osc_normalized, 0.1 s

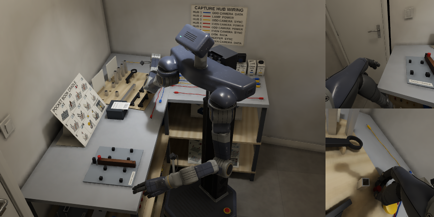R -174 -788 29, -1 0 -100, -42 -91 0, 12, tips 15 34 124, 24 61 125, 6 60 125, -10 40 66, -21 40 59. L 502 174 117, 15 -57 -80, -95 15 -28, 96, tips 15 12 123, 23 -106 124, 6 -106 125, -10 -40 66, -21 -39 60. Base. Camera 925 1011 1260, -44 -67 -60, -82 57 -5

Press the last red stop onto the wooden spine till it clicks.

[0.000, 0.000, 0.000, 0.000, 0.000, 0.000, 1.00, 0.000, 0.000, 0.000, -0.001, -0.008, -0.001, 0.000, 0.000, 0.000, 0.000, 0.000, 0.000, 0.001, 0.000, -0.008, 0.000, 0.000, 0.000, 0.000, 0.000, 0.000, -1.00, 0.000, 0.000, 0.000, 0.000, 0.000, 0.000, 0.000, 0.000, 0.000, 0.000, 0.000, 0.000, 0.000, 0.000, 0.000, 0.000, 0.000, 0.000]
